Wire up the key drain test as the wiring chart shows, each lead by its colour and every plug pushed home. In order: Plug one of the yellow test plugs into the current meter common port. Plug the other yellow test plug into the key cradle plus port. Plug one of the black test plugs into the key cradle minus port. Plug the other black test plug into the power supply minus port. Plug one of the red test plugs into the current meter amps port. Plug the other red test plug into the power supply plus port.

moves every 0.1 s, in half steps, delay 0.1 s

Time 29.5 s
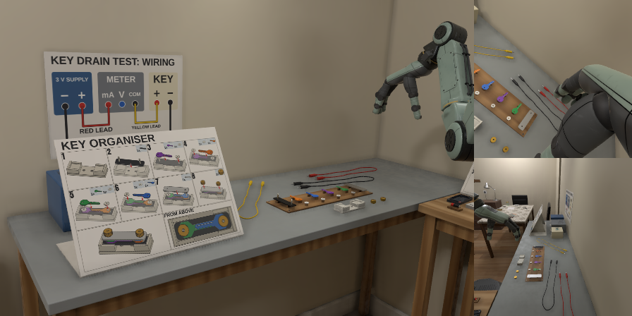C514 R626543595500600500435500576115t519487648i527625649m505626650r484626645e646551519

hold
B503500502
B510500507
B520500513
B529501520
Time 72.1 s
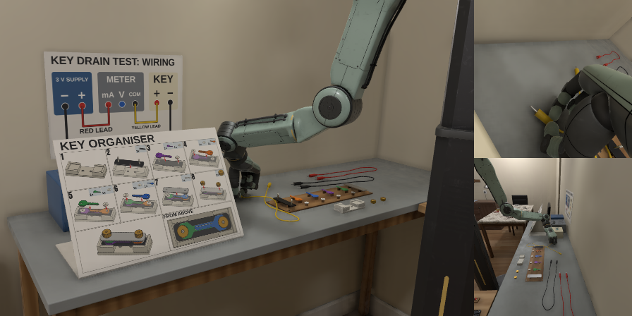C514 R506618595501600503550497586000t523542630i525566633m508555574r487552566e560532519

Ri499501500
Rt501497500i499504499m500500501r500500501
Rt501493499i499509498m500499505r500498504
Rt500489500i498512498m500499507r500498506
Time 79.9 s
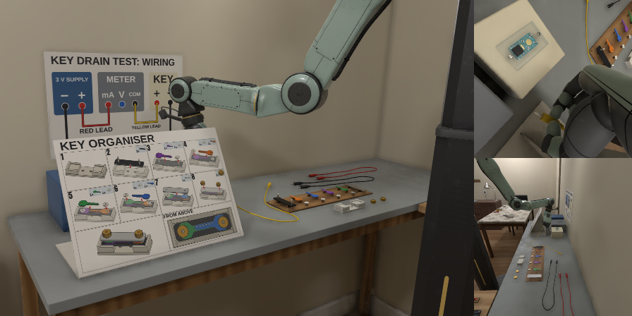C514 R466598546481586453576543549000t522544628i525566631m508554576r487551568e535523524

R468538482515514499500
R477526487516512502500
R485518490516508502500
R488512493514506503500i505478484
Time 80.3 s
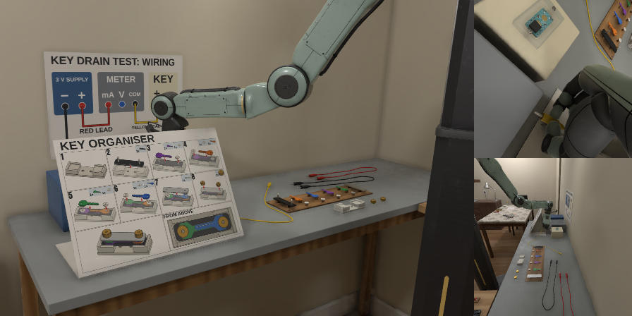C514 R460604544478591464580538547000t522544628i525566631m508554576r487551568e530520521

R488512493512506502500
R489512496510506502500
R489512496509506504500
R491512496509504504500
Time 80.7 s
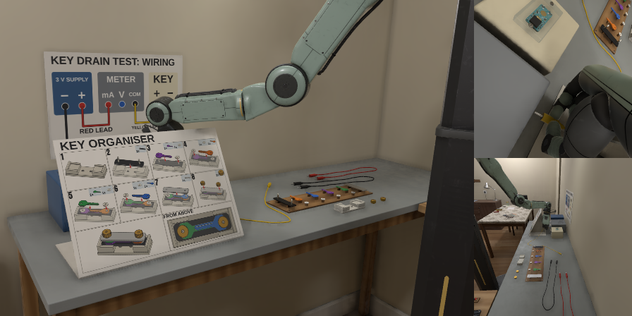C514 R458607543475593473581535546000t522544628i525566631m508554576r487551568e529520519

R494510498506502500500
hold
R498502499
hold
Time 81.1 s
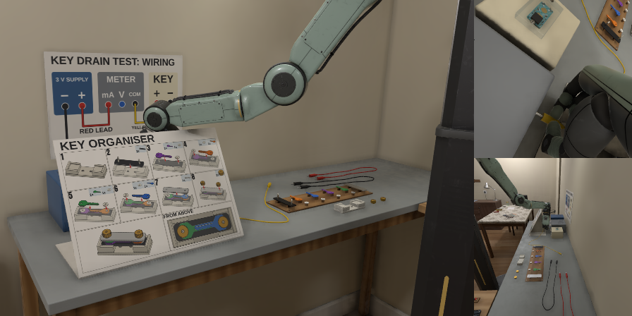C514 R456609543474594477582534546000t522544628i525566631m508554576r487551568e528519519

hold
R500500500
R499500504502502501500
R495500507
R493500508
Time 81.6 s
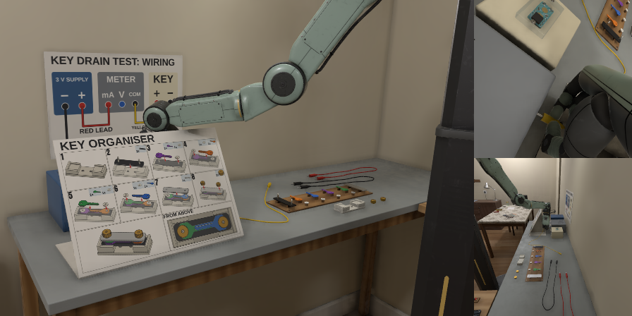C514 R456609543474594477582534546000t522544628i525566631m508554576r487551568e527519519

R491500507t505521489
R493500508
R494498511502502501500
R495500509
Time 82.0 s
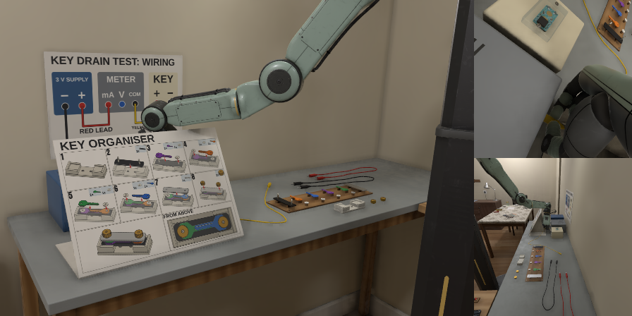C514 R454609545474594478582534546000t522544628i525566631m508554576r487551568e525517520

R493502508500500500500
R492502510
R490500509
R493500508
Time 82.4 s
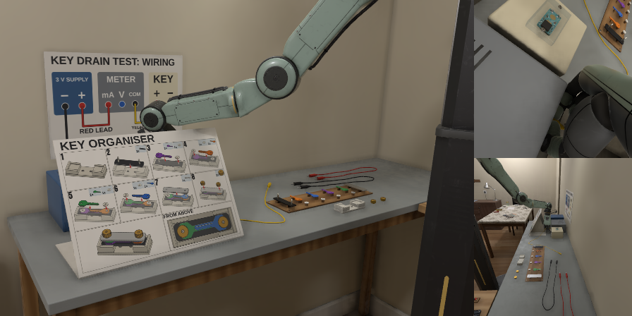C514 R453610547474594478582534545000t522544628i525566631m508554576r487551568e523516521

hold
hold
hold
R493500506
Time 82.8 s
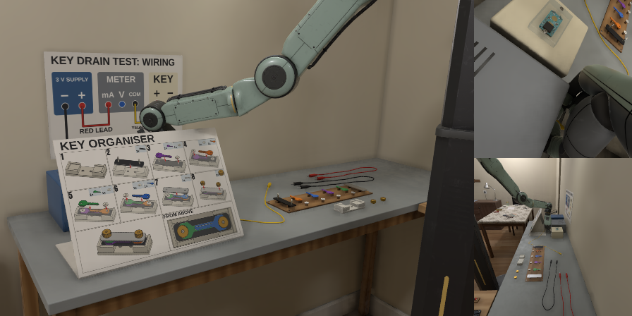C514 R453610547474594478583534545000t522544628i525566631m508554576r487551568e523515521

R489500511
R489500513
R486500514
R486500514
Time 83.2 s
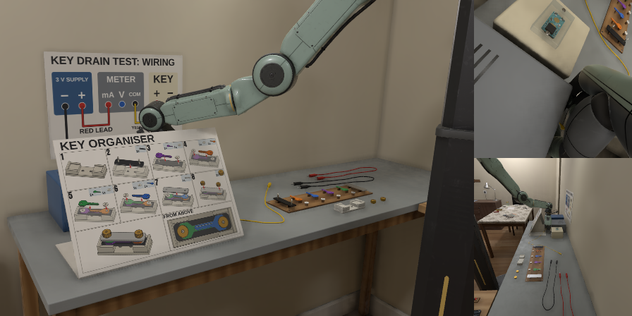C514 R452610549474594478583534545000t522544628i525566631m508554576r487551568e521514522

R489498513
R486498514
R485498516
Rt504521487i505479485
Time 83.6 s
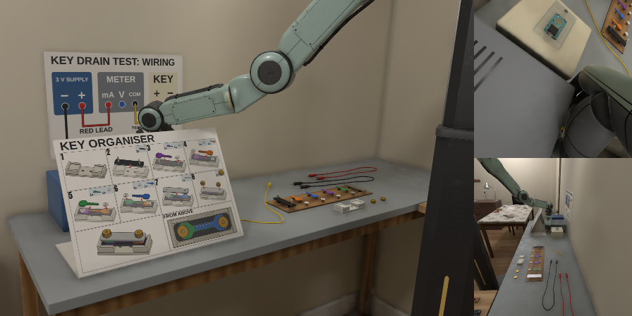C514 R452610549474594478583533545000t521544628i525566631m508554576r487551568e520513523

hold
hold
hold
R493498506
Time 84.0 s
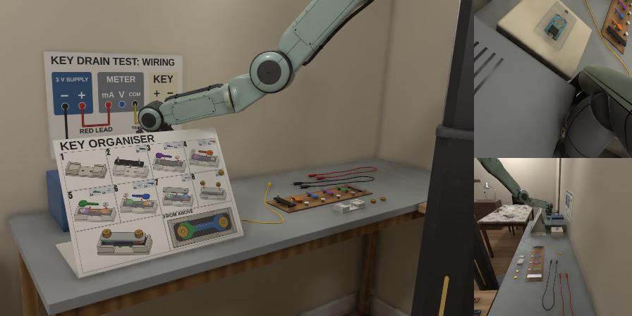C514 R452610549474594479583533545000t520544628i525566631m508554576r487551568e520513523

R500498500
R501500498
R501500496
hold
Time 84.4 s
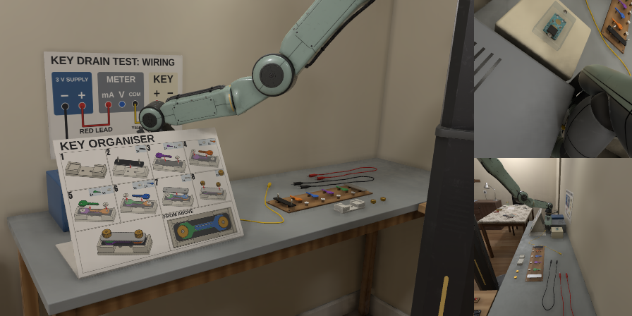C514 R452610549473594479583534545000t521544628i525566631m508554576r487551568e522515522

hold
R499500497t503516491i503483489
R498500499t501506498i501494497
Rt500499500i499500500
hold
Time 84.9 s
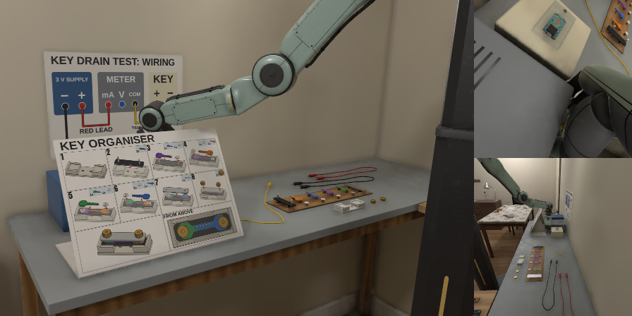C514 R452610549473594478582534545000t521543628i525567631m508554576r487551568e521514522

Rt500499500i500500499
R500500500t500499499i500500499
Rt500497499i500503499
Rt501493501i499508499m500499504r500499503
Rt501492501i499510499m500499508r500499506
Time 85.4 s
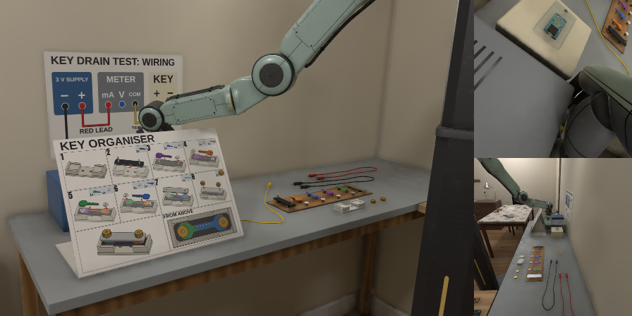C514 R452610549474594478582534545002t521540627i524570631m508554576r487551568e521514522

Rt501496501i499506500m500498509r500499506
R501498503t501500500m500500507r500499507
R503492503i500499500m500500506r500499506
R506486502i500499500r500499505
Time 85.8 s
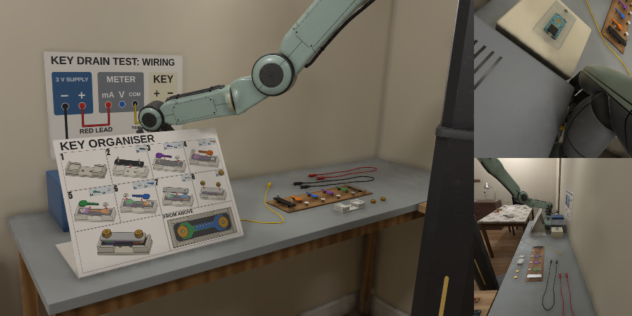C514 R452610549474594478582534546010t522535628i523577630m508552586r487549576e522515522

R507482503
R509476504
R515468499497502497500
R527468497496504494500
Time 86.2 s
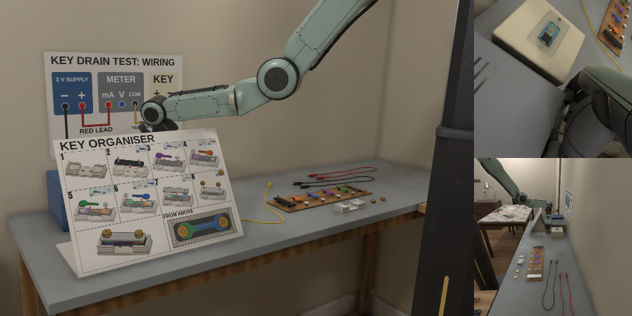C514 R454604550474594478583534545009t522536628i523577630m508552589r487549579e526518521

R542480501494506493500
R556488510493508491500
R570492529495510492500
R577492544497510492500
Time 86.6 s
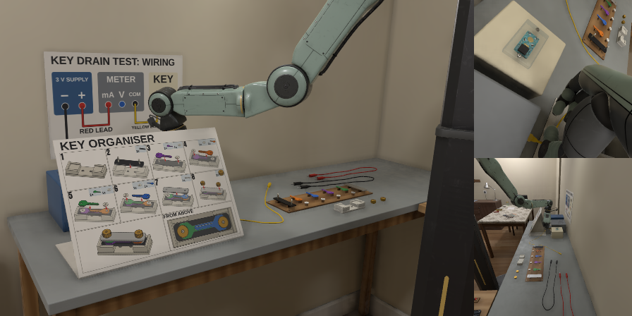C514 R465600551478594475587531539009t522536628i523577630m508552589r487549579e535523522

R582494554500510494500
R583496557504508495500
R589500553506508496500
R594502546508510497500
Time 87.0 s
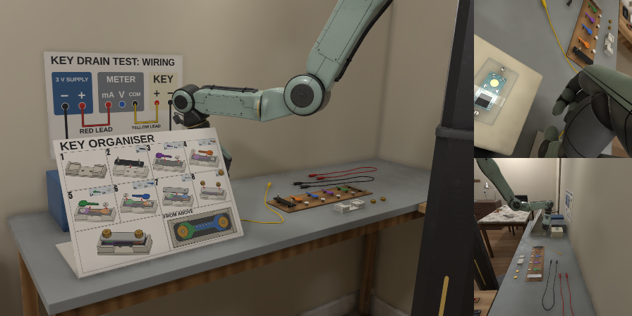C514 R483598563479595478590528533009t522536628i523577630m508552589r487549579e547528523

R598504541510510497500
R597502539511510498500
R597502537512510496500
R598500535510510495500
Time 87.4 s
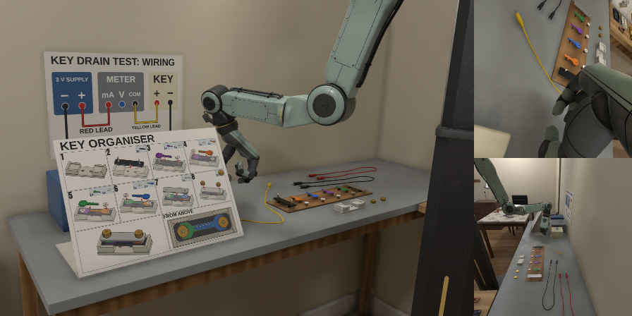C514 R505599573479597486593524528009t522536628i523577630m508552589r487549579e562532519

R598498535510510495500
R592496533510510495500
R582496527510508497500
R568498524510506497500
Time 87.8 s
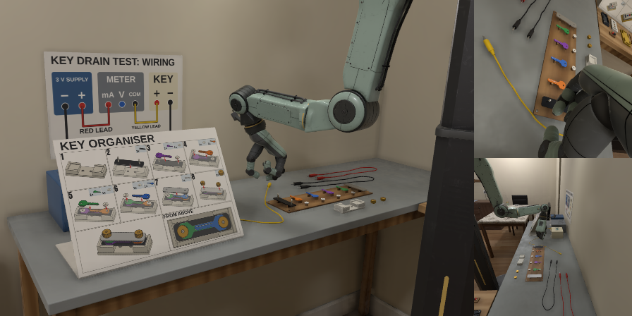C514 R526598580480598494595521523009t522536628i523577630m508552589r487549579e573534513

R555498519508506497500
R538498512505504498500
R517500506
hold
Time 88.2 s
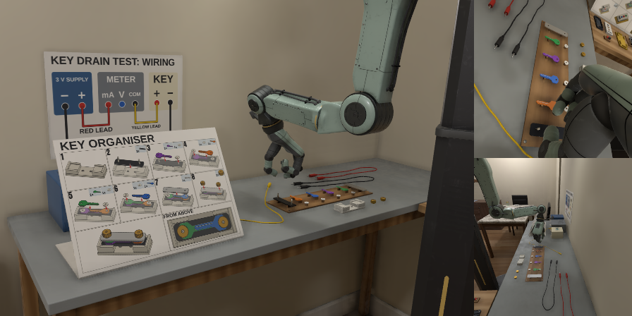C514 R536597584481598499596519520009t522536628i523577630m508552589r487549579e576535510

hold
hold
B502500501
B511500502
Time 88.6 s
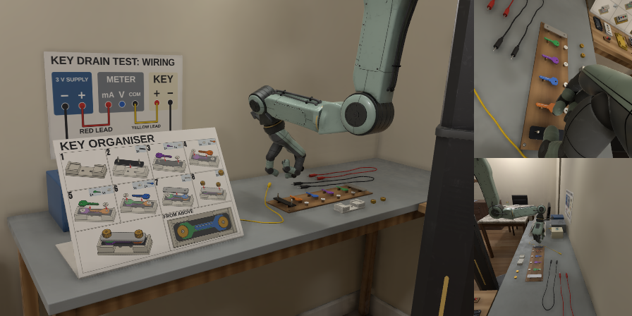C514 R536598584481598499596519520009t522536628i523577630m508552589r487549579e576535511

R500500500 B525500505
B538500508
B545500510
B547501510
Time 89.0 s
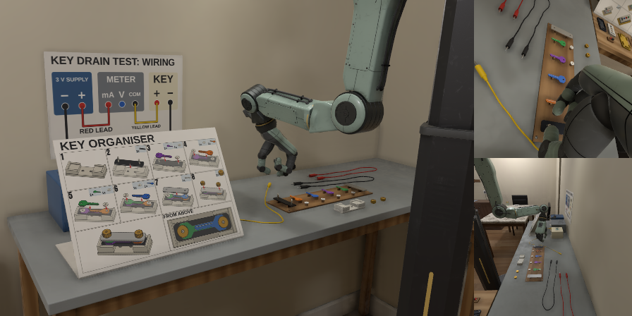C514 R525597589481598499596519522009t522536628i523577630m508552589r487549579e563535517

B542501510
B533500506
B520500502
hold
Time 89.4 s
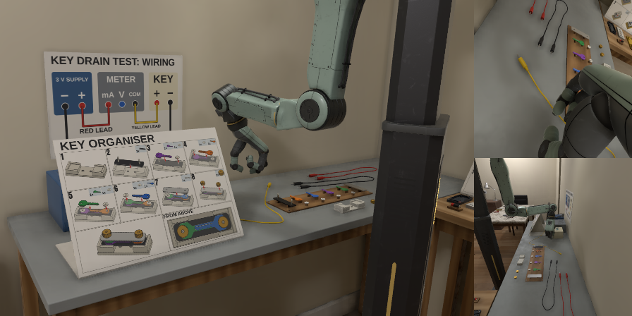C514 R507598596482598498595518524009t522536628i523577630m508552589r487549579e549535524

hold
hold
hold
hold
